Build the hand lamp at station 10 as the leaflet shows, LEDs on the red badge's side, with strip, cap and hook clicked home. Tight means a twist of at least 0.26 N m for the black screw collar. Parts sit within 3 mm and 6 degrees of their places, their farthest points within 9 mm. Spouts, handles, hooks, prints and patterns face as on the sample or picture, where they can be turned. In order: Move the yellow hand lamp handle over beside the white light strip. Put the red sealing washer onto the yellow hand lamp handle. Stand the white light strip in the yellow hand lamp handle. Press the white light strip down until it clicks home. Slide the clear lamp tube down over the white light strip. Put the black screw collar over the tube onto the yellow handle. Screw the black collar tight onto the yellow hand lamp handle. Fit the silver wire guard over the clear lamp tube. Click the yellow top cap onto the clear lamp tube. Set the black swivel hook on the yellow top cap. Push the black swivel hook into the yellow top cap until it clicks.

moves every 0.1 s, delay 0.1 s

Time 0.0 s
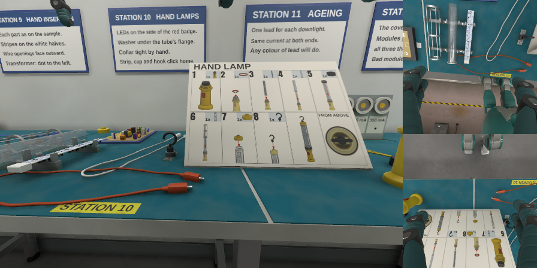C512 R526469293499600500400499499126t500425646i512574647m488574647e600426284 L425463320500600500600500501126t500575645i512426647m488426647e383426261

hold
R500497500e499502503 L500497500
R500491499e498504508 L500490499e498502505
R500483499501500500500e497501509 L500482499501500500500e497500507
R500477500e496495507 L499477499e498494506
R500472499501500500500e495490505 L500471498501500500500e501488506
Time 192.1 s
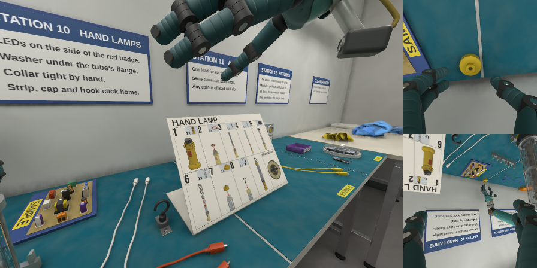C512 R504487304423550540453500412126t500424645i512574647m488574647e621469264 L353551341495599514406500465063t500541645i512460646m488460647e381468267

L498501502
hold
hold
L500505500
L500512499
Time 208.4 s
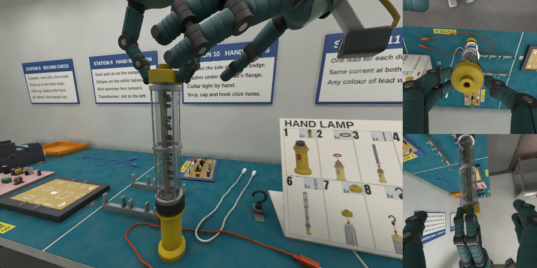C511 R503486300422550537457500410126t500424645i512574647m488574647e622469266 L486487309503599511402501522043t500528645i512467646m488469647e420420265

Lt500508500i500494500m500494500
Lt500519500i500486500m500486499
L500499500t500516500i500490500m500488499
L500494500t500510500i500494500m500492500
L500488500i500499500
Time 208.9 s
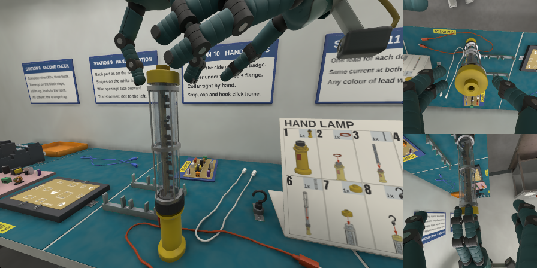C511 R503486300422550537457500410126t500424645i512574647m488574647e622469266 L486487309503599511402501522072t500545645i512455646m488456646e420420265

L500480500
L500474500
L500477499
L500485500
L500492501
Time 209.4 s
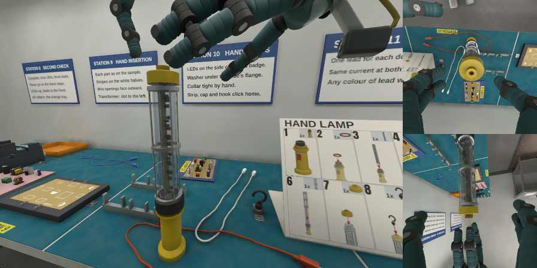C511 R503486300422550537457500410126t500424645i512574647m488574647e622469266 L486477308503599511402501522074t500546645i512455646m488455647e420417263

L500497500
hold
hold
Rt500505501i500496500m500495500 L494501500502503498500t500504500i500496500m500496500
Rt500513501i500488500m500488500 L485502499504507495500t500512500i500488500m500488500
Rt500512500 L474503498506512491500t500519501i500480500m500480500
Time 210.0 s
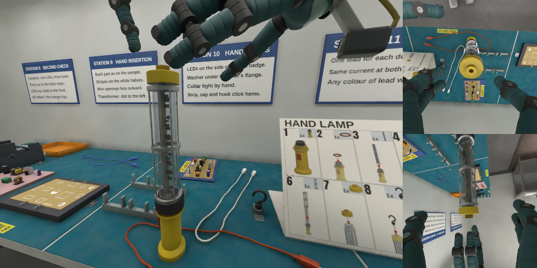C511 R503486300422550537457500410126t500425645i512573647m488573647e622469266 L485475309505599512403502524076t500547645i512454646m488454647e419417262

R499499500499500500500t500510499i500490499m500490499 L466504498508516487500t500525500i500476500m500476500e444516478
R501496502495501500500t500507499i500490499m500490499 L461505498510519485500t500518500i500483500
R504491505491502500500t500506500i500489500m500489500 L459505497510520485500t500511499i500490499m500490499
R506484508484503500500t500505500i500488500m500488500 L459506496511520485500i500497500
R508479511478505501500t500506500i500488500m500488500 L461509495512519485500t500501500m500499500
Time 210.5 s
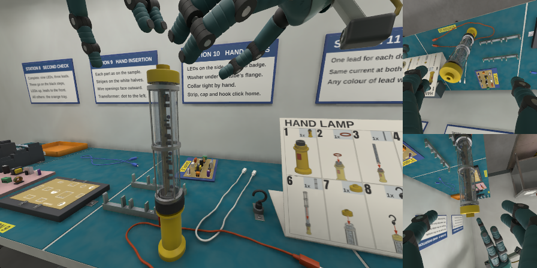C511 R504484301422553535456493411096t500441646i512555647m488555647e622467266 L468477307532592522417516553126t500575645i512427647m488427647e390428248

R509475512474506501500t500507500i500488500m500488500 L466513494513519485500
R510474513473507500500t500508500i500488500m500488500 L475515494515518486500
R510476513473508498500t500509500i500488500m500488500 L494514495517517486500
R511481513473509497500t500509500i500488500m500488500 L512511495518516487500
R512491514474511497500t500509500i500488500m500488500 L524509497518514488500
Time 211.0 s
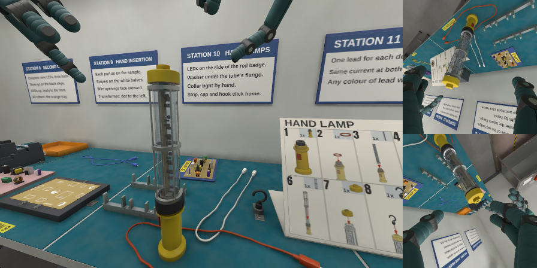C511 R509471308426566516445455429068t500452646i512537647m488537647e616460270 L455483304564572528445516582126t500576645i512426647m488426647e371444228

R513500515475513496500t500509500i500495500m500495500e489491508 L529507498517512488500
R513510516475514494500t500511500i500495500m500495500e490493507 L525505499512509491500
R513516516476514493500t500512500i500496500m500496500 L516503499508506494500
R513519516478515493500t500512500 L507501500
R513521517478516492500t500506499i500493499m500493499
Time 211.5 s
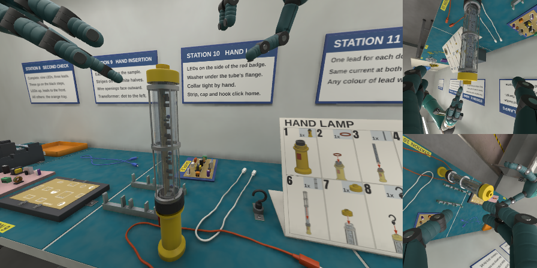C511 R515472315434575499429437467045t500465646i512527647m488527647e610456275 L466486303580552530463502593126t500576645i512426647m488426647e370448230

R513521517479518491500t500503500i500499500m500499500
R513521516481518491500t500502500 L500500500500500500500
R513522516482519490500
R513522515483520489500
R511522514484521488500i500501500e488496506
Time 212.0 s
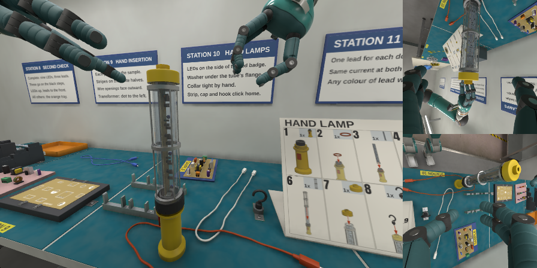C511 R523485324446583487417449521032t500474646i512523647m488524647e604457279 L468486303581550530465500594126t500576645i512426647m488426647e370448230

R509524512486521487500e488496506
R507525509488522487500e490498505
R506528508489523487500e491501506
R505527507490523486500e491500505
R505529506492523486500e491501505
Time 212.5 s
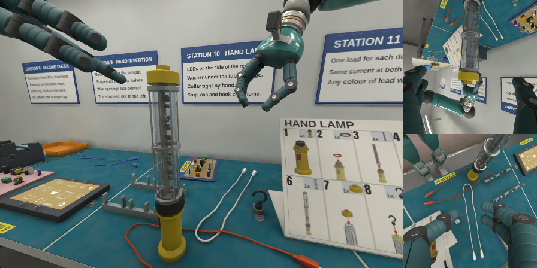C511 R528499331461590484426479564032t500475646i512524647m488524647e598456282 L468486303581550530465500594126t500576645i512426647m488426647e370448230

R504528505494524486500e491500504
R504527505496524485500
R504529505497524485500
R504529506498524485500
R504529506500524485500 L500500500
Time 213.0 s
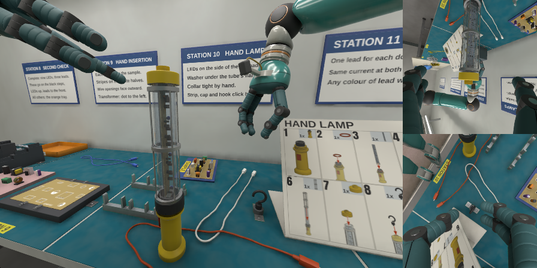C511 R531515334480597487460504592032t500475646i512524647m488524647e592457285 L468487303581550530465500594126t500576645i512426647m488426647e370448230

R504529506502525485500
R504529505504525485500
R503531505504523486500e483502507
R503534504504520488500
R502536503503516490500
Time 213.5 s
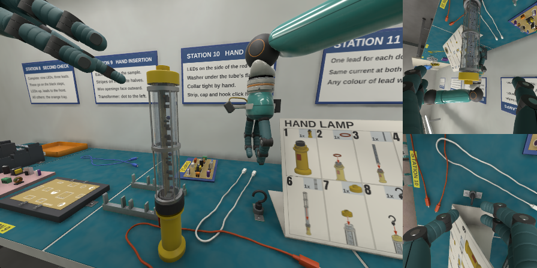C511 R534531337504600495506505600032t500475646i512524647m488524647e584459288 L468486303581550530465500594126t500576645i512426647m488426647e370448230

R501529502502509494500
R501520501
R500510500
hold
hold
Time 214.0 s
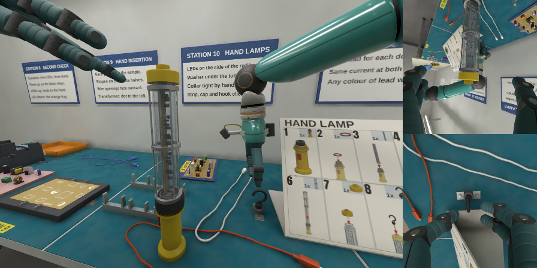C511 R535544338512599497522500598032t500475646i512524647m488524647e579464290 L468486303581550530465500594126t500576645i512426647m488426647e370448230

hold
R502505499
R504512498
R506520497
R506525497500499500500
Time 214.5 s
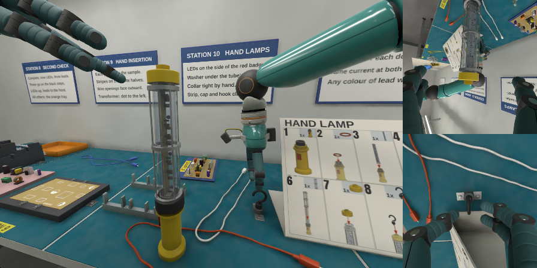C511 R536548338512599497521500598032t500475646i512524647m488524647e580466290 L468486303581550530465500594126t500576645i512426647m488426647e370448230

R505528497e501512500
R502526499e498511501
R501519500e498510500
R501514500e499508500
R500508500e499505500
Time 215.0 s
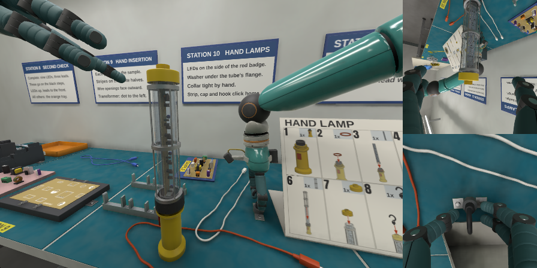C511 R538560337512599497521500598032t500475646i512524647m488524647e580472291 L468486303581550530465500594126t500576645i512426647m488426647e370448230

R500508499e499505500
Re500501499
R500501500
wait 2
Rt500505500i500496500m500496500
R500499500i500495500m500495500
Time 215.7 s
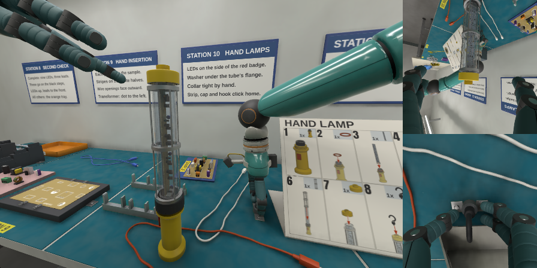C511 R538563337512599497520500598032t500475646i512524647m488524647e579475291 L468486303581550530465500594126t500576645i512426647m488426647e370448230

Rt500505500i500495500m500495500
R500499500t500505500i500495500m500495500
Rt500505500i500495500m500495500
Rt500505500i500495500m500495500
Rt500505500i500495500m500495500
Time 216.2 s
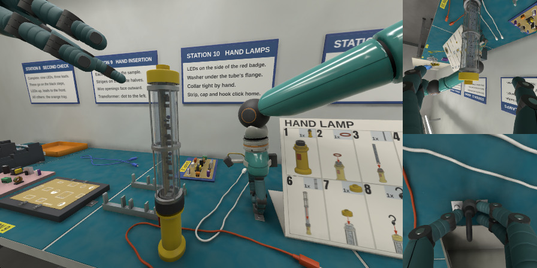C511 R538563337512599497520500598020t500481646i512518647m488518647e579474291 L468486303581550530465500594126t500576645i512426647m488426647e370448230

Rt500505500i500495500m500495500
Rt500500499i500495500m500495500
Rt500499500i500499500m500495500
Rm500495500
Rm500494500
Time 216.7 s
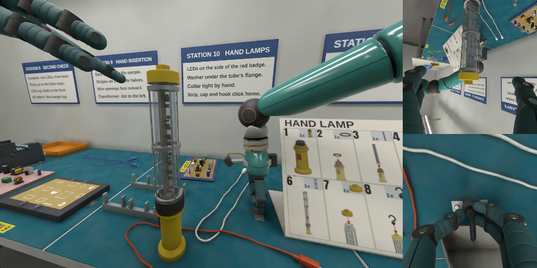C511 R538562337512599497520500598010t500485646i512513647m488510647e579474291 L468486303581550530465500594126t500576645i512426647m488426647e370448230

Rt500507497i500494498m500496498
R500500500t500519491i500485494m500487493
R500497500t500529483i500476488m500479487
R500494500t500523487i500478489m500483490
R500490501t500519491m500490495
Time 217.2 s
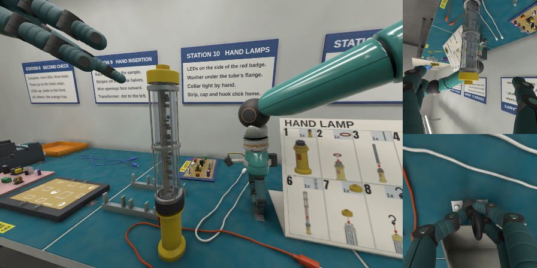C511 R538562337512599497520500598002t500489644i512513647m488503644e579474291 L468486303581550530465500594126t500576645i512426647m488426647e370448230

R501488501t500521489i500475487m500491496
R500483500t500518491i500477489m500495499
R500478500
R500473500
R500473499
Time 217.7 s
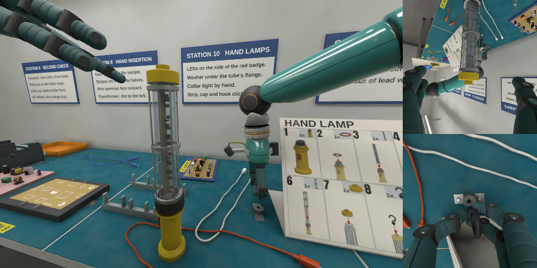C511 R538554337512599497520500598000t500490644i512512647m488501643e581469290 L468486303581550530465500594126t500576645i512426647m488426647e370448230

R500478500e502485498
R500485500
Ri500476488m500496498
R500499500
hold
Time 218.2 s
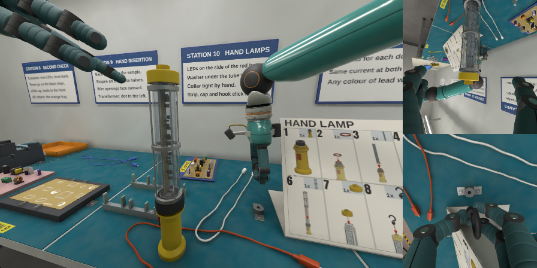C511 R538544337512599497520500598000t500490644i512512647m488501644e582463289 L468486303581550530465500594126t500576645i512426647m488426647e370448230

hold
R496493498501504500500
R491486496501508500500
R485475494502513499500
R481468492502518499500i500475487m500497499
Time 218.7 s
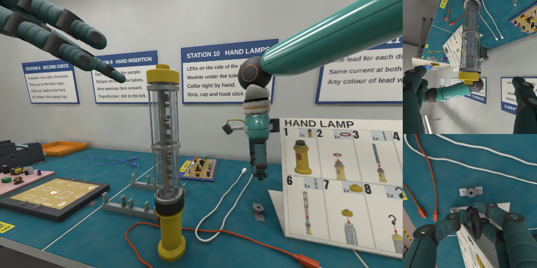C511 R535540336512599497529499596000t500490644i512512647m488501643e582462289 L468486303581550530465500594126t500576645i512426647m488426647e370448230

R477461490502521499500
R475459489502523498500e485474497
R473457488503524498500e482472497
R474457489503524499500e482474496
R474458488502524499500e481476495
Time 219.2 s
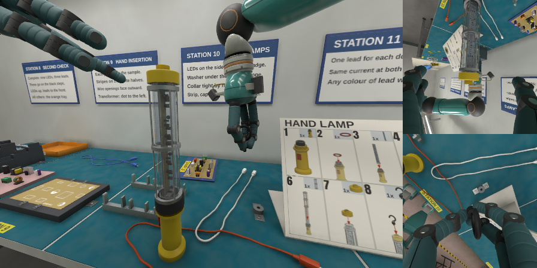C511 R522518329513599497565493576000t500490644i512512647m488501644e575449288 L468486303581550530465500594126t500576645i512426647m488426647e370448230

R474456489503525499500i500474486m500498500
R474457489503525498500
R474457489502524498500
R475457489502524499500
R475457489503524499500
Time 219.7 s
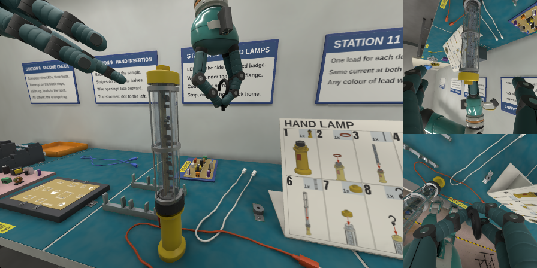C511 R508494323514599496592489538000t500490644i512512647m488501644e564437284 L468487303581550530465500594126t500576645i512426647m488426647e370448230

R474457489503524498500e471477486
R473458488503524498500
R471462487503522499500
R470470486502518499500
R470487486501510499500t500518491i500473485m500499500
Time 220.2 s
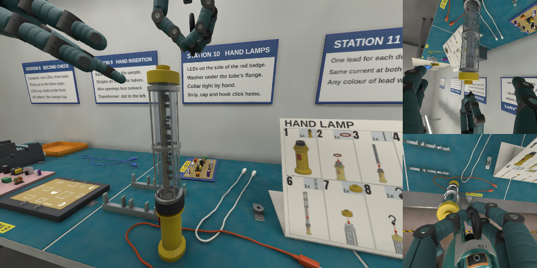C511 R493472315514599496599486495000t500490644i512512647m488501644e548426277 L468486303581550530465500594126t500576645i512426647m488426647e370448230

R473504488
R484513493500501500500
R495514498
R501510500
hold
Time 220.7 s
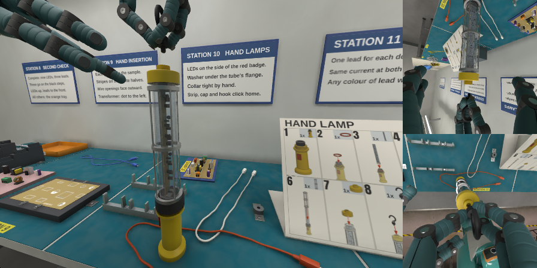C511 R484475311515599495598485489000t500489644i512512647m488501644e539427275 L468486303581550530465500594126t500576645i512426647m488426647e370448230

hold
Ri500473484m500500501
hold
R499505499
R499509497499499501500
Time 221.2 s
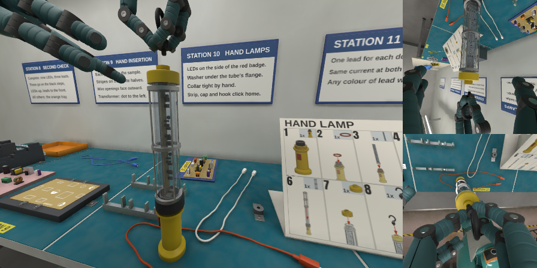C511 R484475311514599495598485489000t500489644i512512646m488501645e540427276 L468486303581550530465500594126t500576645i512426647m488426647e370448230

R499509497
R499507499
R499506500
R500505500
R500504500
